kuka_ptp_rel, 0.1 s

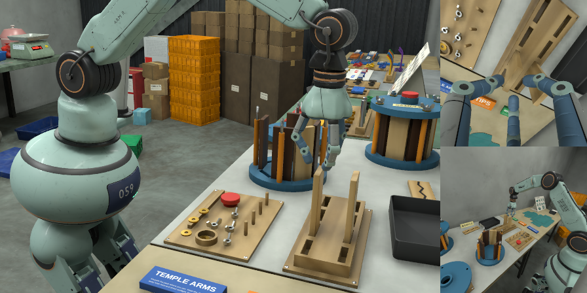R joints 6 33 76 1 63 -6, 567 -56 194, -1 0 -100, 100 1 -1, 33, tips 0 -25 146, 21 12 146, -21 12 147. Torso joints 271. Base. Camera 698 -905 516, -36 87 -33, 92 38 0

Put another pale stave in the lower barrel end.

PTP_REL {A1 -0.02, A2 0.72, A3 0.49, A4 0.01, A5 -1.21, A6 0.01}
GRIP(31.1)
SET_thumb({thumb_x 0.0, thumb_y 2.0, thumb_z 0.0})
SET_index({index_x -0.8, index_y -1.1, index_z -0.1})
SET_middle({middle_x 1.3, middle_y -1.0, middle_z 0.0})
